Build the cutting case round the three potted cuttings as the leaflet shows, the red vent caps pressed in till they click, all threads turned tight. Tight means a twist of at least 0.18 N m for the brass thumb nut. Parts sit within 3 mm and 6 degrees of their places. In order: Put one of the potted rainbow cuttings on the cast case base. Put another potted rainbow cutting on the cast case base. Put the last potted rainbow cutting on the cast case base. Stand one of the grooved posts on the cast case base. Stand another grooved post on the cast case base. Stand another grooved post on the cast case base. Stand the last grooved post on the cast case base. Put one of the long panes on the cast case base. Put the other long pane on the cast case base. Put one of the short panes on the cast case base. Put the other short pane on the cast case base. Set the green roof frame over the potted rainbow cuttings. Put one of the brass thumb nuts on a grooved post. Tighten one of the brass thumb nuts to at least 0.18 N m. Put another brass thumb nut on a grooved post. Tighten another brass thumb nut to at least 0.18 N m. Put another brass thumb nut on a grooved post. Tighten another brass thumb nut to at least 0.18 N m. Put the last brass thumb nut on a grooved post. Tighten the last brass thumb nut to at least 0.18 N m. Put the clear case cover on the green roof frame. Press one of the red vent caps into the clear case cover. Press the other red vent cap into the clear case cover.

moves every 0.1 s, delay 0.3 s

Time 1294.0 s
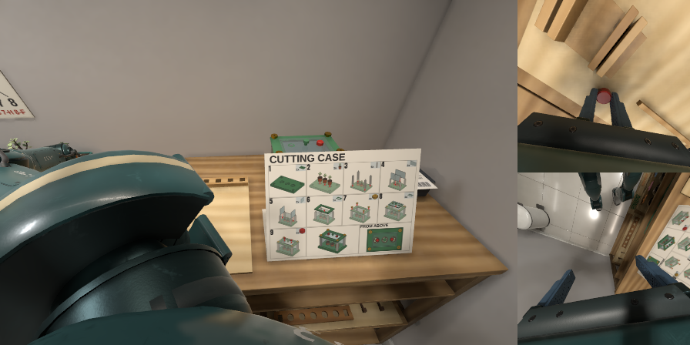C539 R577544250500600500440500580110e603502180 L359633365502600501551500414024e396549307 E553538

L517457504500499500500
L527455507e497469487
L536459509
L542466512
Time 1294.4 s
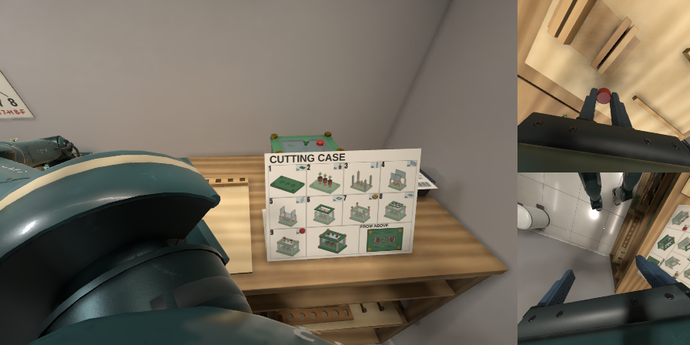C539 R577544250500600500440500580110e603502180 L361623366502600501551500414024e395539303 E553538

L547471513
L550476514500499499500
L551480514
L553483514e505491508
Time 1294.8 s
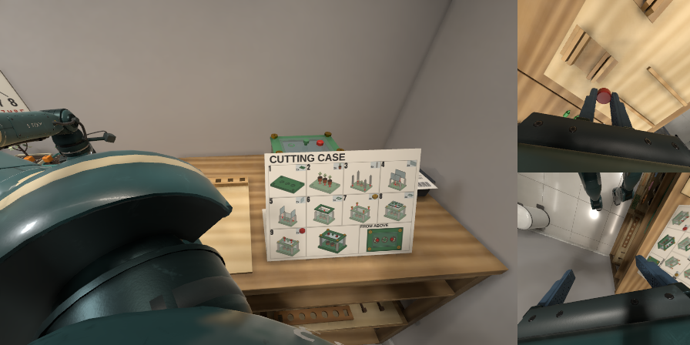C539 R577544250500600500440500580110e603502180 L376606370501600501551500414024e395528300 E553538

L554486514
L554488515500499499500
L554489515
L554491515
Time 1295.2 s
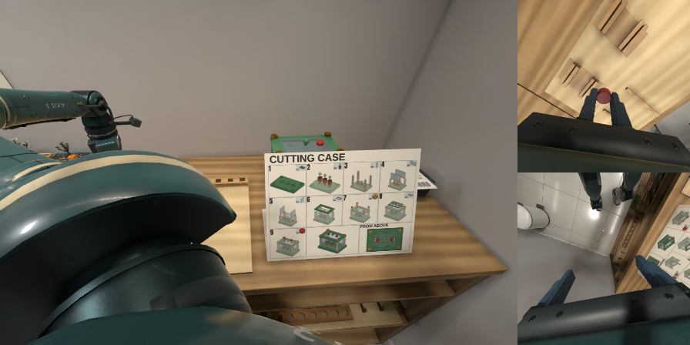C539 R577544250500600500440500580110e603502180 L398597376501600501552500415024e397523303 E553538

L554492515e510503523
L555493516500499500500e512506526
L555494516e514508528
L555496515e515512529
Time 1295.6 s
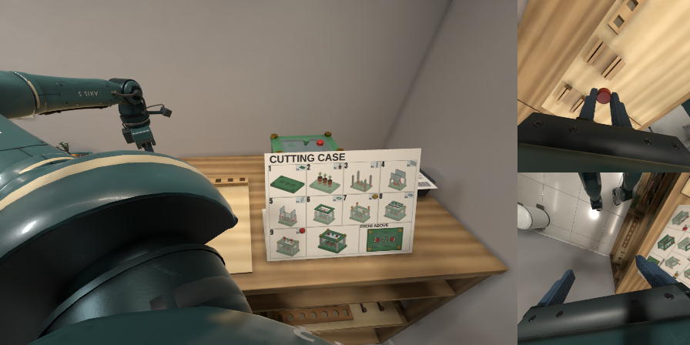C539 R577544250500600500440500580110e603502180 L420593382501600501553500415024e401522312 E553538

L555496515
L555496515500499499500
L555496515
L555497515
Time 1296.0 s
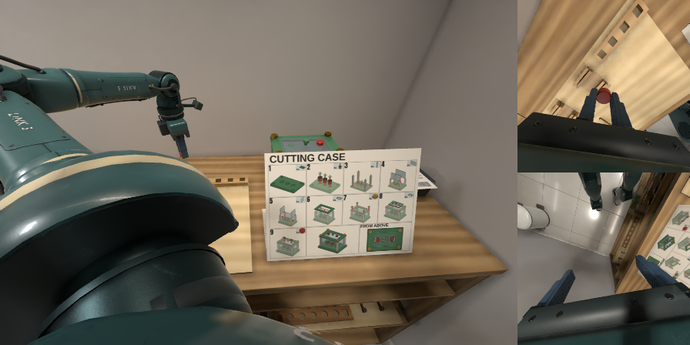C539 R577544250500600500440500580110e603502180 L443590388501600501554500416024e408526324 E553538

L555497515
L556497515500499500500
L556497515
L556498515
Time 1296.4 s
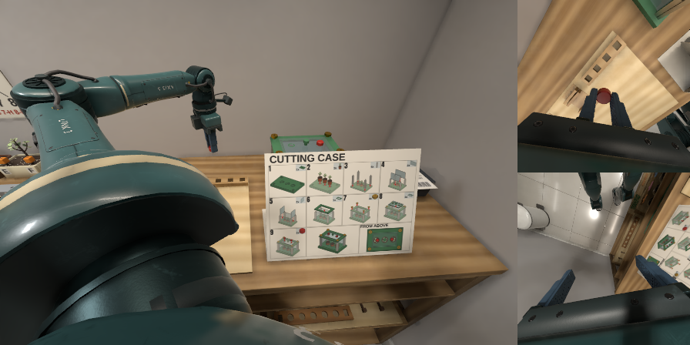C539 R577544250500600500440500580110e603502180 L465588394502600501554500416024e419537338 E553538

L555498515
L555498515
L555499515501499500500
L555500515
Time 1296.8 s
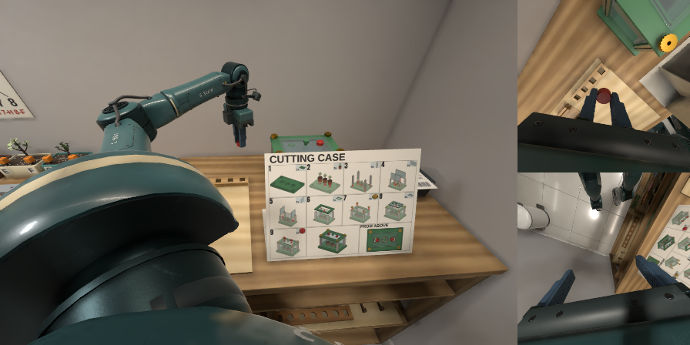C539 R577544250500600500440500580110e603502180 L488587401502600500555499417024e439551349 E553538

L555501515
L554503514501500501500
L549506514
L534511510
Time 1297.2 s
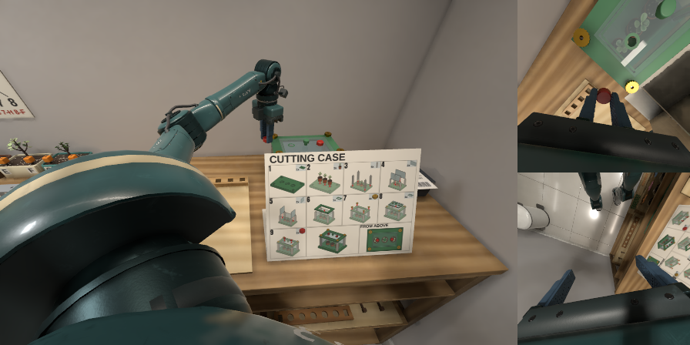C539 R577544250500600500440500580110e603502180 L514586408502600500556499417024e464554355 E553538

L518514506
L505511504
hold
hold
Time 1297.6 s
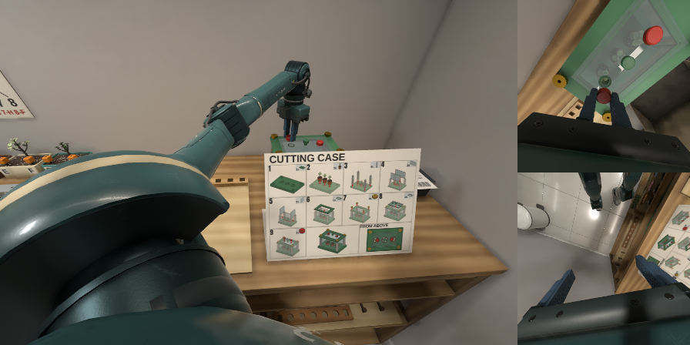C539 R577544250500600500440500580110e602502180 L528589411501600500556500417024e483551354 E553538

hold
L500503501
L500507502499499499500
L500508502
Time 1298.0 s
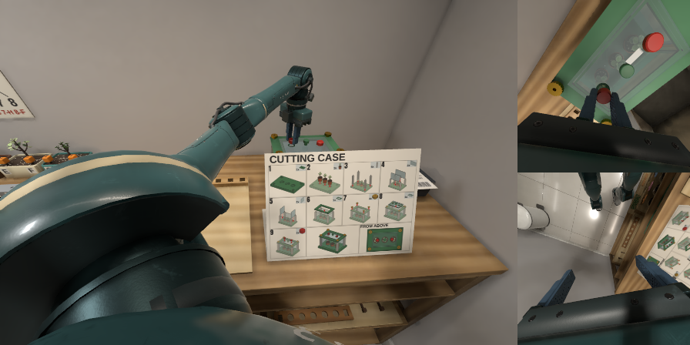C539 R577544250500600500440500580110e603502180 L529591412501600501556500417024e483551353 E553538

L500506501
L500504500
L500504500
hold
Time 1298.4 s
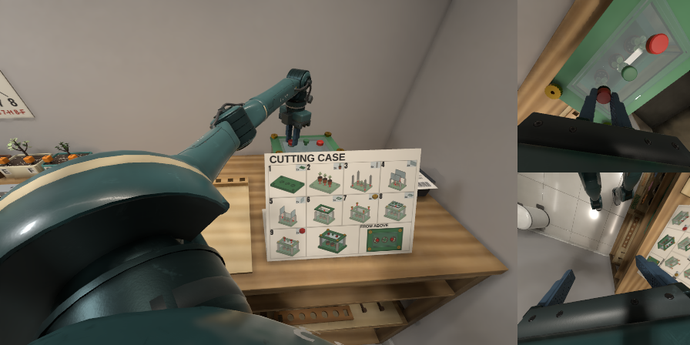C539 R577544250500600500440500580110e603502180 L529594413502600500557499418024e484552353 E553538

hold
hold
L500504500
L500507500
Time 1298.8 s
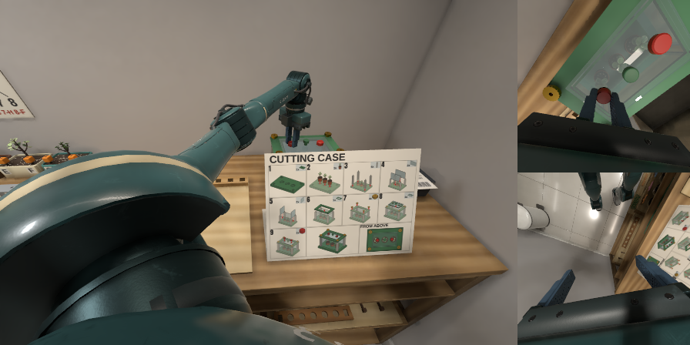C539 R577544250500600500440500580110e603502180 L529595413502600500557499418024e484552353 E553538

L500510500
L500512500
L500512499
hold
hold
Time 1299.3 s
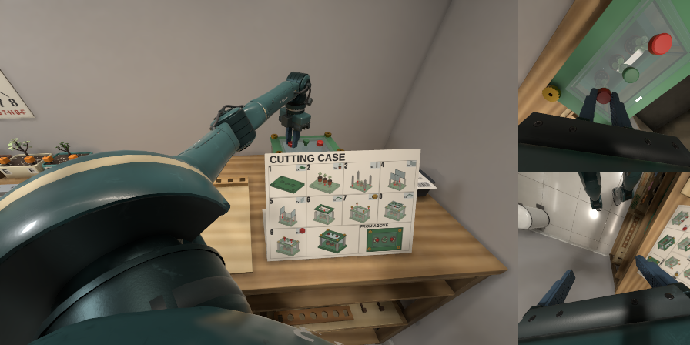C538 R578544250500600500440500580110e603502181 L529595413502600501557499418024e484553354 E553538

L500508500
L500505500
L500501499
L500497499
hold
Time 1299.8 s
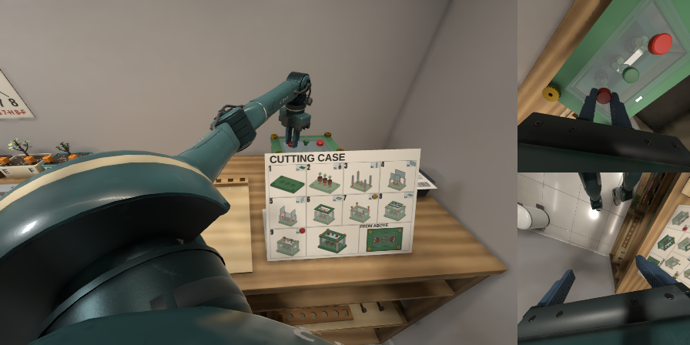C539 R578544250500600500440500580110e603502180 L529595413502600501557499418024e484552353 E553538

L500497499
hold
hold
L500501500
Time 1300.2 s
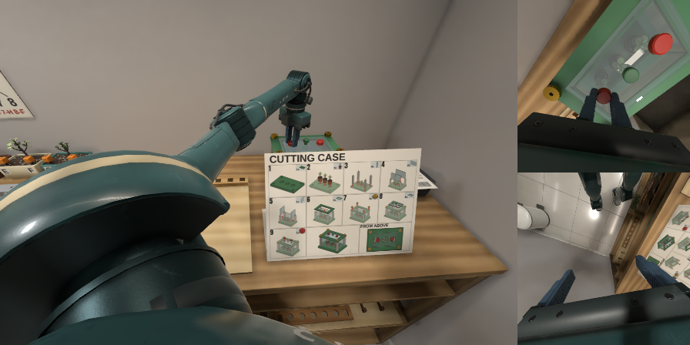C539 R577544250500600500440500580110e603502180 L529595413502600500557499418024e484552353 E553538

L500502501
L500502501
hold
hold
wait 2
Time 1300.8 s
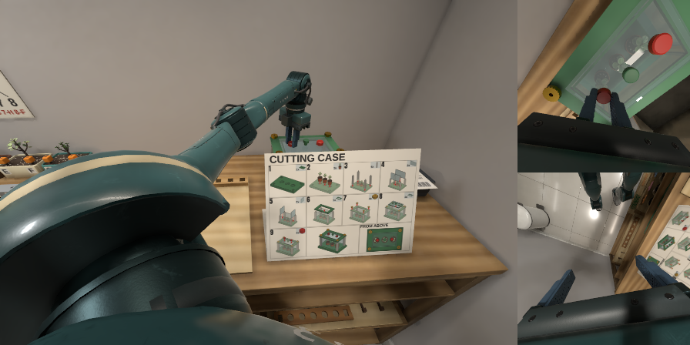C539 R577544250500600500440500580110e603502180 L529595413502600500557499418024e484552353 E553538

L499501500
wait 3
L500501500500500500518
hold
hold
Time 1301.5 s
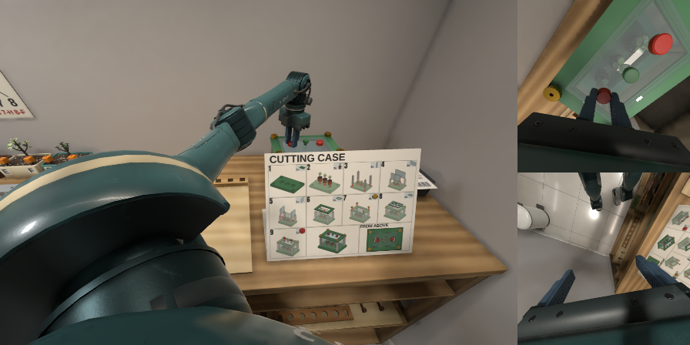C539 R577544250500600500440500580110e603502180 L529595413502600500557499418024e484552353 E553538

L500500500
hold
hold
hold
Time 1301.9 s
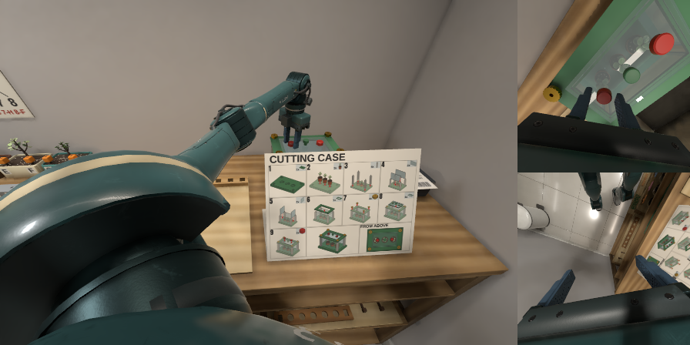C539 R577544250500600500440500580110e603502180 L529595413502600500557499418042e484552353 E553538

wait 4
L501499500
hold
hold
hold
L500489500
L499477499
L498464497
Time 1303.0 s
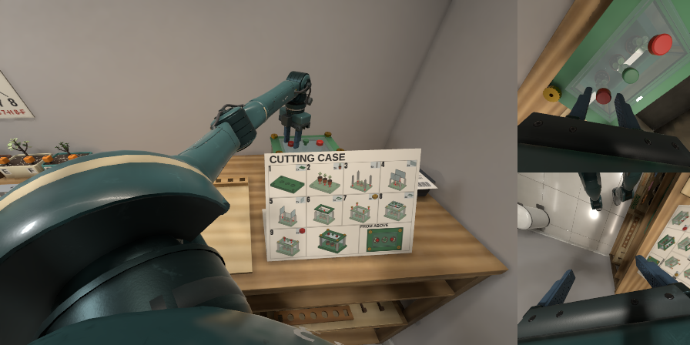C539 R577544250500600500440500580110e603502180 L529595413502600500557499418042e484552353 E553538

L496459492
L492459480
L486465467e459498505
L480473457e447495504
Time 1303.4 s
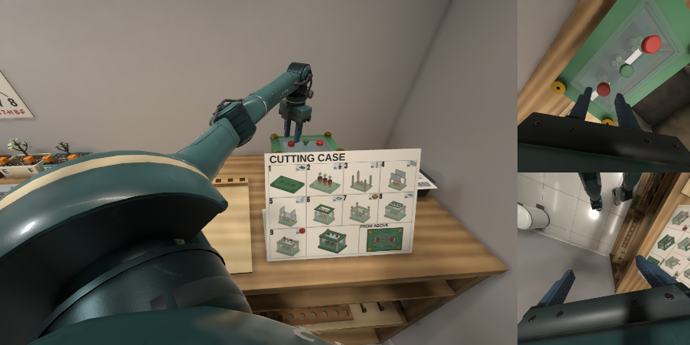C539 R577544250500600500440500580110e603502180 L529585412502600501557499418042e483547354 E553538

L478480453e448493501
L482487459e458493498
L488491470e472492498
L494495484
